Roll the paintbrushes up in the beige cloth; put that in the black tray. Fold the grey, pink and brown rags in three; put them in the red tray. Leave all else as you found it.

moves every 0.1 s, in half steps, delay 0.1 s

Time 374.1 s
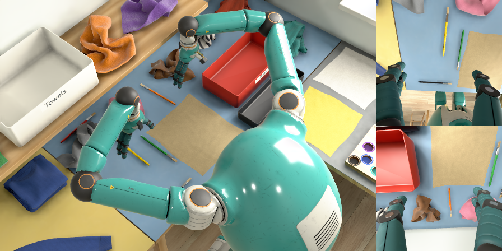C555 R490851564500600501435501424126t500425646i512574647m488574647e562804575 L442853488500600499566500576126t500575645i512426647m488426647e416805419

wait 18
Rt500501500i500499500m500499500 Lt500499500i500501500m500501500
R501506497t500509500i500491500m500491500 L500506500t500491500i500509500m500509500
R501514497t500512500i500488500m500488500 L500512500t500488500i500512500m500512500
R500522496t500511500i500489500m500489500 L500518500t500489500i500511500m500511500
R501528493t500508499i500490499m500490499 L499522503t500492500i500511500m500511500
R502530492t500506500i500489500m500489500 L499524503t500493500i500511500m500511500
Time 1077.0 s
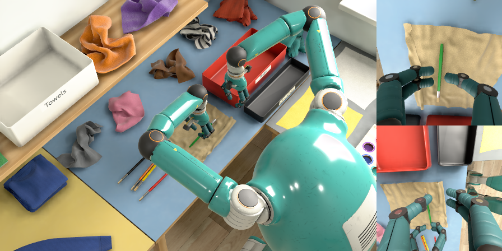C555 R531867542501600499576499435027t500478646i512521647m488521647e597797573 L496888518500600500422500562017t500518629i512484630m488483630e462809454

hold
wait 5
L492500489500502500500
L479500475
L466500459500502500500
L456500449
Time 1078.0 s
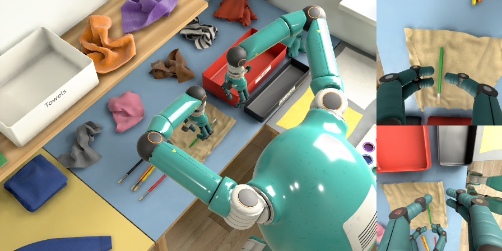C555 R531867542501600499576499435027t500478646i512521647m488521647e597797573 L493888514500600500423500563017t500518629i512484630m488483630e459809449

L453500444500502500500
L453502444498502501500e473488442
L454500445498502501500
L454498445500504500500
L453500444
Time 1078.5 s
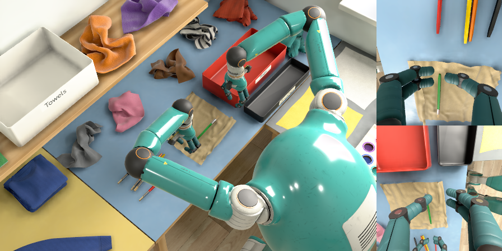C555 R531868542501600499576499435027t500478646i512521647m488521647e597797573 L480888500500600500424500565017t500518629i512484630m488483630e451807432

L453502444498502501500
L454500445498502501500
L454500445
L454504445500502500500
L454508445e496496438
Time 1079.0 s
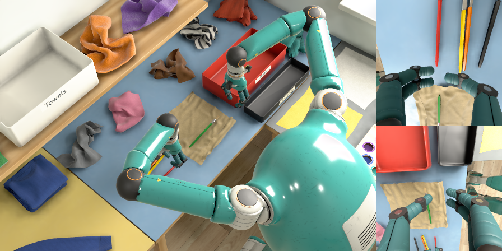C555 R531867542501600499576499435027t500478646i512521647m488521647e597797573 L468888484500600500425500566017t500518629i512484630m488483630e448807414

L455514447e499496444
L457520451
L466520459
L476514472
L487508484
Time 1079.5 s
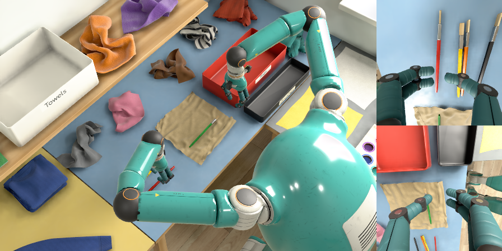C555 R531868542501600499576499435027t500478646i512521647m488521647e597797573 L457892472500600500426500567017t500518629i512484630m488483630e448807402

hold
hold
hold
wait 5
L500506500
L500514500
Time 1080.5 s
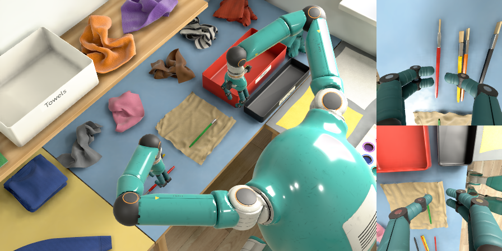C555 R531867542501600499576499435027t500478646i512521647m488521647e597797573 L456893470500600500426500567017t500518629i512484630m488483630e448808401

L500522500
L503526501
L503522501
L502516499
L500508500
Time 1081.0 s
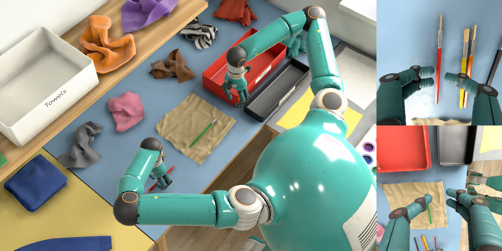C555 R531867542501600499576499435027t500478646i512521647m488521647e597797573 L457899470500600500426500567017t500518629i512484630m488483630e447810403

hold
hold
hold
L500502500
L500504500
L500506500
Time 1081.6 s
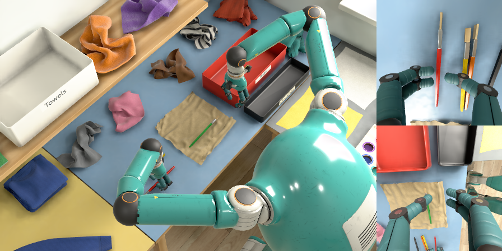C555 R531867542501600499576499435027t500478646i512521647m488521647e597797573 L457900470500600500426500567017t500518629i512484630m488483630e447811403

L500508500
L500508500
L500506500
L500506500
L500506500
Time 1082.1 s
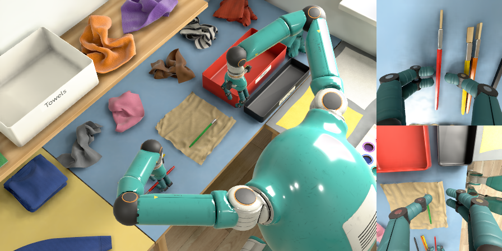C555 R531867542501600499576499435027t500478646i512521647m488521647e597797573 L457902470500600500426500567017t500518629i512484630m488483630e447812403

L500506500
L500508500
L500508500
L500500500
Lm500500501
Li500499501
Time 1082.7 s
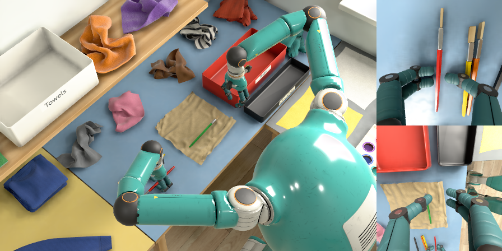C555 R531868542501600499576499435027t500478646i512521647m488521647e597797573 L457902470500600500426500567017t500518629i512483630m488483630e447812403

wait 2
Li500500501
Lt500495500i500505500m500505500
hold
Lt500495500i500505500m500505500
Lt500496500i500505500m500505500
Li500505500m500505500
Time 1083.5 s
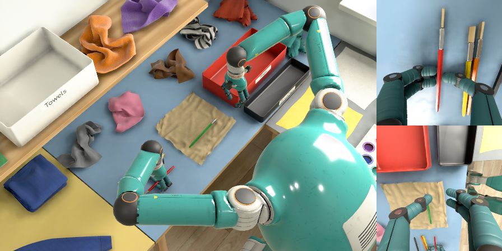C555 R531867542501600499576499435027t500478646i512521647m488521647e597797573 L457902470500600500426500567007t500513630i512489630m488489630e447812403

Lt500501500i500500501m500500501
Lt500499498i500501499m500501499
Lt500498497
Lt500497498
Lt500497499i500503499m500503499
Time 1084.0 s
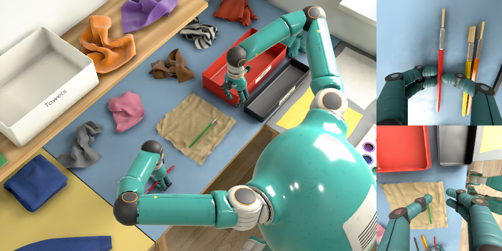C555 R531867542501600499576499435027t500478646i512521647m488521647e597797573 L457902470500600500426500567006t500513628i512489630m488489630e447812403

hold
L498502501
hold
L500502500i500502499
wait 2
L500496500
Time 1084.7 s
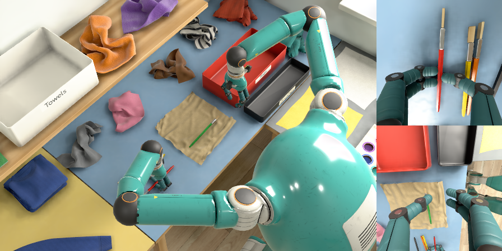C555 R531867542501600499576499435027t500478646i512521647m488521647e597797573 L457902470500600500426500567005t500513629i512490630m488490630e447812403

L500490500
L500486500
L500486500
L500486500
L500488500
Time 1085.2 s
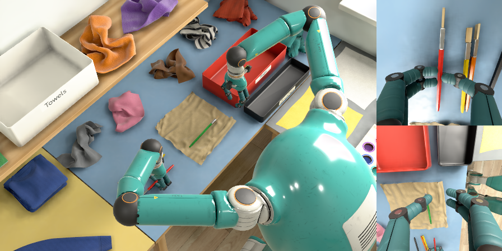C555 R531867542501600499576499435027t500478646i512521647m488521647e597797573 L457899470500600500426500567005t500513629i512490630m488490630e447811403

L500492500
hold
hold
hold
L507490508
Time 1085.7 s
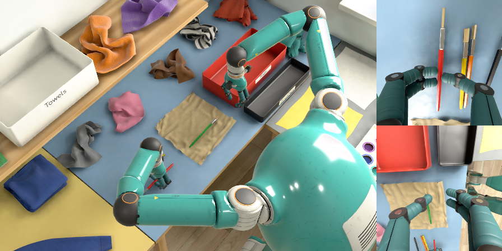C555 R531867542501600499576499435027t500478646i512521647m488521647e597797573 L457898470500600500426500567005t500513629i512490630m488490630e447810402

L517478518
L530472534
L540474544
L547482552
L549490556499498498500e505498568
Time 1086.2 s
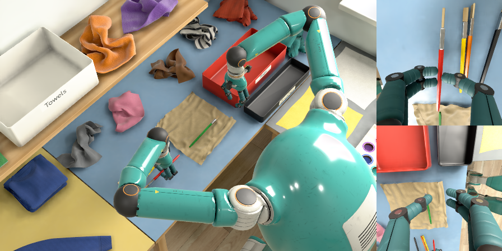C555 R531867542501600499576499435027t500478646i512521647m488521647e597797573 L465892480500600500426500567005t500513629i512490630m488490630e447809412

L549496560e508496573
L550498559500498500500
L550496559
L550496559500498500500
L550498557
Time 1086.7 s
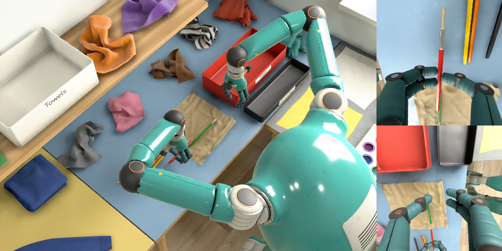C555 R531867542501600499576499435027t500478646i512521647m488521647e597797573 L478891496500600499424501565005t500513629i512490630m488490630e451809431

L550496557502498499500
L550496557
L550496557502498499500e532500567
L550496559500498500500
L550498557500498500500
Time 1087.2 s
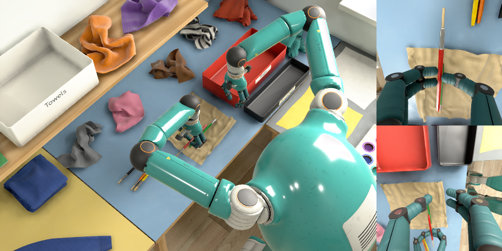C555 R531867542501600499576499435027t500478646i512521647m488521647e597797573 L492890512500600499423501564005t500513629i512490630m488490630e458810449

L550506555
L548512554
L537516543
L525516530503498501500
L512510514
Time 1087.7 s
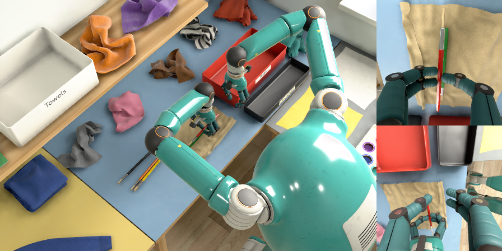C555 R531867542501600499576499435027t500478646i512521647m488521647e597797573 L503893524500600500423500563005t500513629i512490630m488490630e467814462

L505502504500500500500
L500500500
hold
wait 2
L500502500
L500504500
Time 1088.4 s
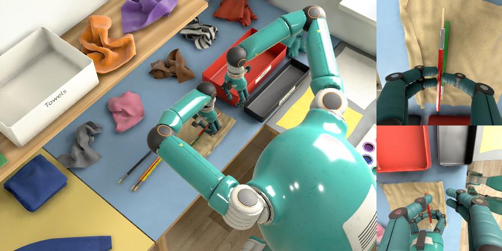C555 R531867542501600499576499435027t500478646i512521647m488521647e597797573 L503894525500600500423500563005t500513629i512490630m488490630e468814462

L500506500t500498500m500503498
L498510501
L498512501
L501512502
L501510502
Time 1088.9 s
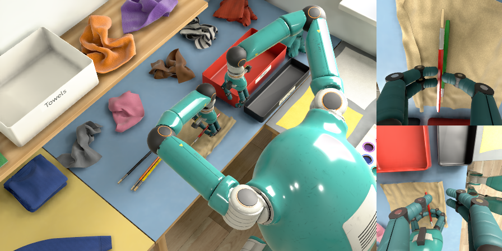C555 R531867542501600499576499435027t500478646i512521647m488521647e597797573 L503896525500600499423500563005t500513630i512490630m488490630e468816463

L498510501500498500500
L498512501
L500510500
L500506500
hold
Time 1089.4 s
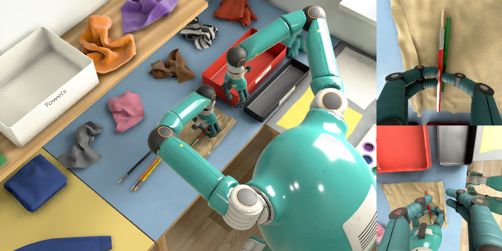C555 R531867542501600499576499435027t500478646i512521647m488521647e597797573 L503899525500600500422500563005t500513630i512490630m488490630e468817463

hold
hold
Lt500499500i500501500m500501500
Lt500501500i500499500m500499500
Lt500502500i500498500m500498500
Lt500503500i500497500m500497500
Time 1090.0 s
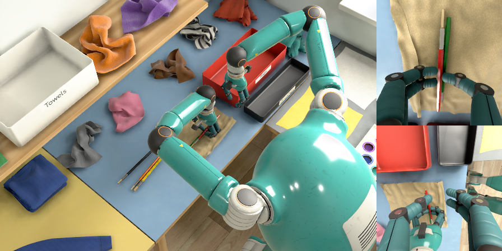C555 R531867542501600499576499435027t500478646i512521647m488521647e597797573 L503899525500600499422500563008t500514630i512489630m488489630e468817463

Lt500504500i500496500m500496500
Lt500503500i500496500m500496500
Lt500501499
hold
hold
hold
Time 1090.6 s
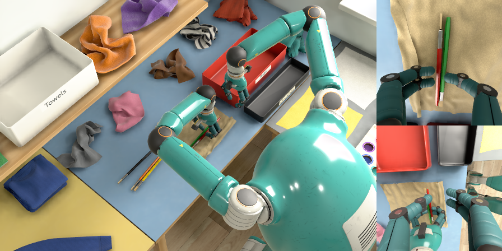C555 R531867542501600499576499435027t500478646i512521647m488521647e597797573 L503899525500600499422500563016t500517629i512484630m488484630e468817463

Lm500499500
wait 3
L500490500
L498480496
L492470493
L483466489t500501500i500499500
L470468482
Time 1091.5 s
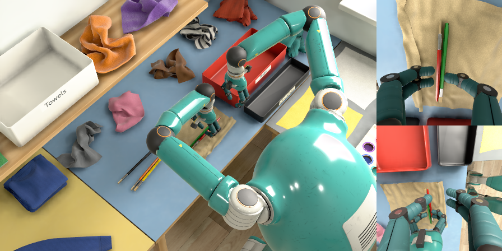C555 R531867542501600499576499435027t500478646i512521647m488521647e597797573 L501893524500600500422500563016t500517629i512484631m488484630e466814461

L463476479
L468482483
L479486486
L489492492
hold
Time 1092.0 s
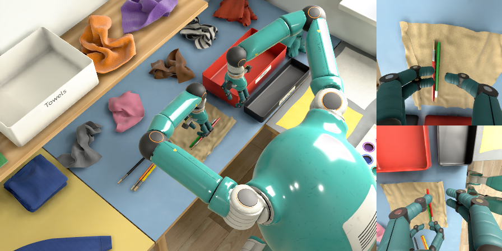C555 R531867542501600499576499435027t500478646i512521647m488521647e597797573 L494888519500600500422500563017t500518629i512483631m488484630e462811455

hold
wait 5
L485500494
L470500487
L455500477e480492468
L445500471502502499500
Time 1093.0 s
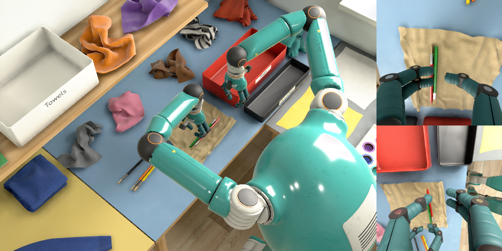C555 R531867542501600499576499435027t500478646i512521647m488521647e597797573 L490888518500600500422500563017t500518629i512483631m488484630e459811451

L438500470
L438500470500502500500
L438500470
L438500470
L437500468
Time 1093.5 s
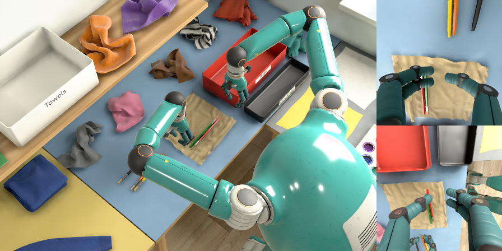C555 R531868542501600499576499435027t500478646i512521647m488521647e597797573 L473888509501600500423500564017t500518629i512483631m488484630e453811439

L437500468501502502500
L438500470
L438500470
L440500469
L439500467498502501500e493496470
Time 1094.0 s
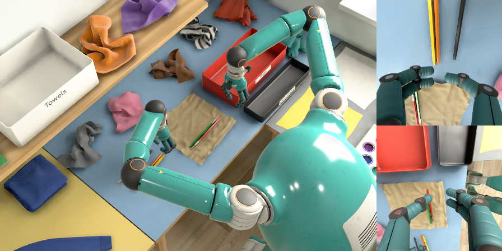C555 R531867542501600499576499435027t500478646i512521647m488521647e597797573 L457888501500600501424500564017t500518629i512483631m488484630e449811427

L440502469e495494473
L440506469
L442514468
L444518469
L453530473
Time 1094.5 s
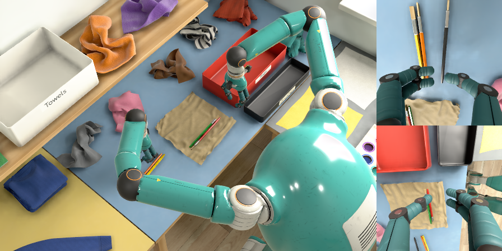C555 R531867542501600499576499435027t500478646i512521647m488521647e597797573 L441890492500600500424500565017t500518629i512483631m488484630e448812420

L465540478
L479538486
L490530494
L497518499
hold
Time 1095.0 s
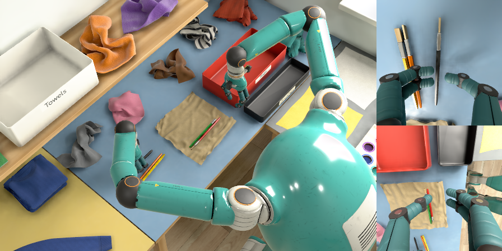C555 R531867542501600499576499435027t500478646i512521647m488521647e597797573 L434899488500600500424500565017t500518629i512483631m488484630e447817419

hold
hold
L500500500
L500504500
L500506500
L500508500
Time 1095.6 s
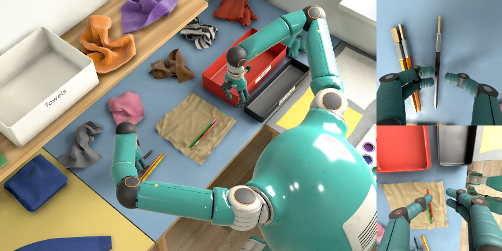C555 R531867542501600499576499435027t500478646i512521647m488521647e597797573 L434900488500600500424500565017t500518629i512483631m488484630e447817419

L500508500
L500508500
L500506500
L500506500
L500508500
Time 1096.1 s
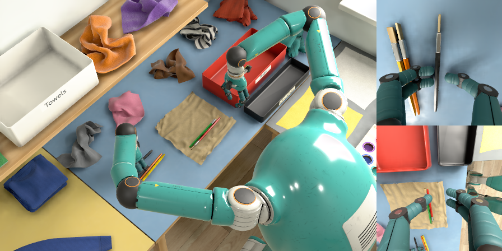C555 R531867542501600499576499435027t500478646i512521647m488521647e597797573 L434902488500600500424500565017t500518629i512483631m488484630e447818419

L500508500
L500500500
Lm500499501
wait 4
Lt500499500m500500501
Lt500495500i500505500m500505500
hold
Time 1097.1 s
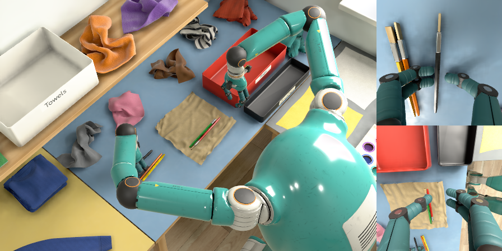C555 R531867542501600499576499435027t500478646i512521647m488521647e597797573 L434902488500600500424500565015t500517629i512484630m488484631e447818419

Lt500496500i500505500m500505500
Lt500497500i500505500m500505500
Lt500497500i500505500m500505500
Lt500501500i500500501m500501500
Lt500499499i500500499m500501499
Lt500498497i500501498m500501498
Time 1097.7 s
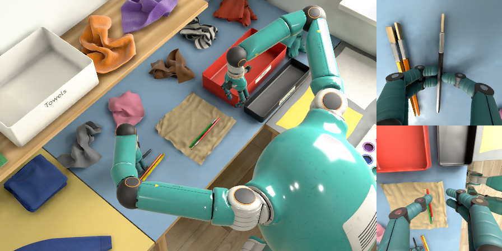C555 R531867542501600499576499435027t500478646i512521647m488521647e597797573 L434902488500600500424500565007t500514630i512489631m488490631e447818419

L500504500t500497498
Lt500497499i500503499m500503499
hold
hold
hold
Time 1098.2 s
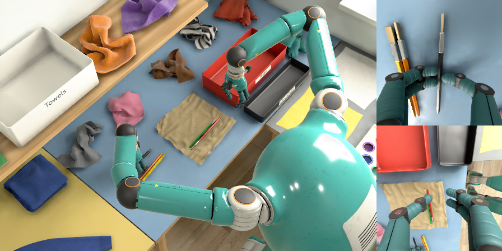C555 R531867542501600499576499435027t500478646i512521647m488521647e597797573 L434902488500600500424500565005t500513629i512490630m488490630e447818419

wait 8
L500496500
L500492500
L499488503
L500486500
L500484500
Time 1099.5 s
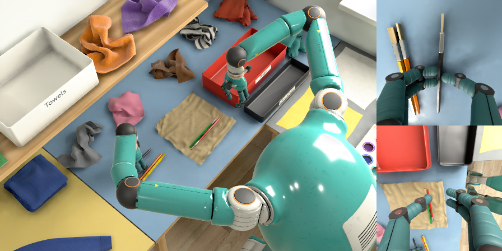C555 R531867542501600499576499435027t500478646i512521647m488521647e597797573 L434901488500600500424500565005t500513629i512490630m488490630e447817419

L500486500
L500492500
hold
hold
L507488508
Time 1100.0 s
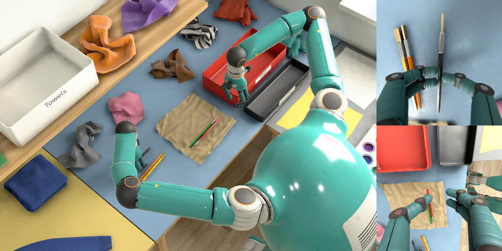C555 R531867542501600499576499435027t500478646i512521647m488521647e597797573 L434898488500600500424500565005t500513629i512490630m488490630e447817418

L516476516
L534470525
L550472529
L561482533
L566492530
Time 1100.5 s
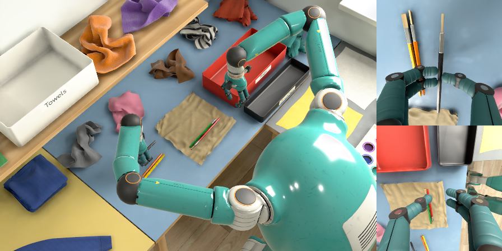C555 R531867542501600499576499435027t500478646i512521647m488521647e597797573 L442892494500600500424499565005t500513629i512490630m488490630e448813423

L571496530
L573496529
L573498529501498497500e510492535
L573498529
L573496529
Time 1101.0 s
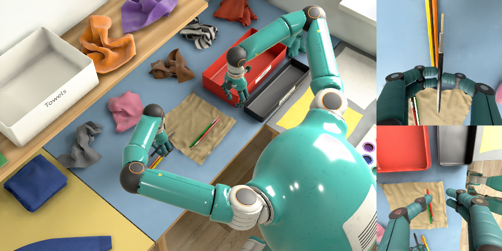C555 R531867542501600499576499435027t500478646i512521647m488521647e597797573 L461891502500600500424500565005t500513629i512490630m488490630e450812432

L573498529
L571496530500498500500
L573496529
L573496529
L571498530
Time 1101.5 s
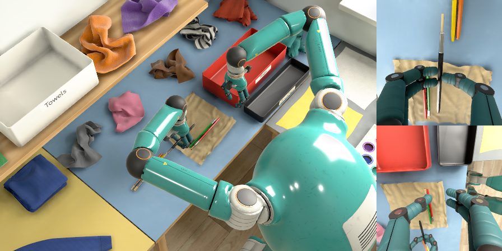C555 R531867542501600499576499435027t500478646i512521647m488521647e597797573 L481890510500600500423500564005t500513629i512490630m488490630e455812444

L571498530
L571498530500498500500e532492551
L567504534
L559512536
L544516535
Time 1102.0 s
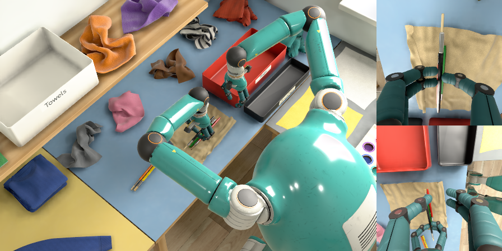C555 R531867542501600499576499435027t500478646i512521647m488521647e597797573 L500891518500600500422500563005t500513629i512490630m488490630e464812458

L529516528
L513510516
L503504505502500499500
L500500500
hold
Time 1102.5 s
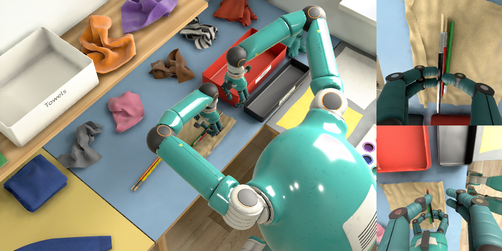C555 R531867542501600499576499435027t500478646i512521647m488521647e597797573 L505893523500600500422500563005t500513629i512490630m488490630e467814462

hold
L500502500
L500506500
L500510500
L500510500
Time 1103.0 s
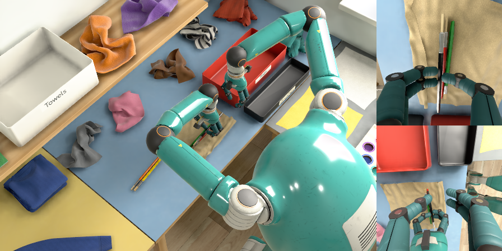C555 R531867542501600499576499435027t500478646i512521647m488521647e597797573 L505894523500600501422500563005t500513629i512490630m488490630e467815462

L500512500
L500512500
L500512500
L500512500498500501500
L500510500
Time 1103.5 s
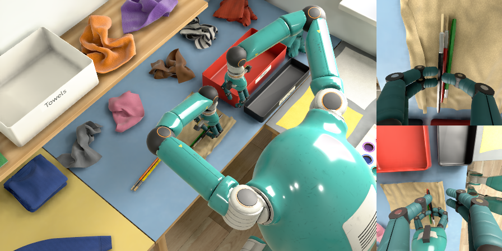C555 R531867542501600499576499435027t500478646i512521647m488521647e597797573 L505897523500600500422500563005t500513629i512490630m488490630e467817463

L500508500
L498506501
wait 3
Lt500498499i500501499m500501499
Lt500499500i500501500m500501500
Lt500501500i500499500m500499500
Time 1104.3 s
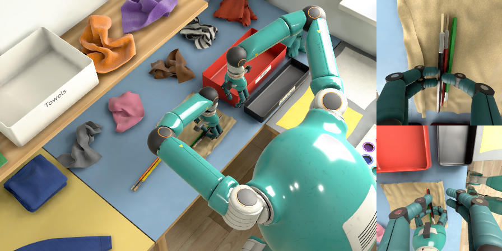C555 R531867542501600499576499435027t500478646i512521647m488521647e597797573 L505899523500600500422500563006t500513629i512490630m488490630e468817463

Lt500503500i500497500m500497500
Lt500504500i500496500m500496500
hold
Li500497500m500496500
hold
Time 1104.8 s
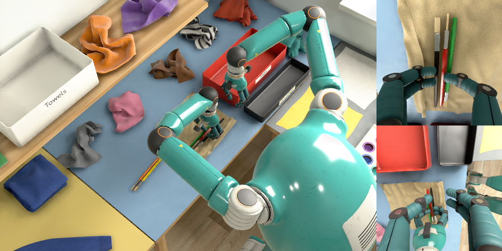C555 R531867542501600499576499435027t500478646i512521647m488521647e597797573 L505899523500600500422500563013t500517629i512486631m488486631e468817463

hold
Li500499500
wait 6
L499490498
L496478497t500501500i500499500m500499500
L490470494
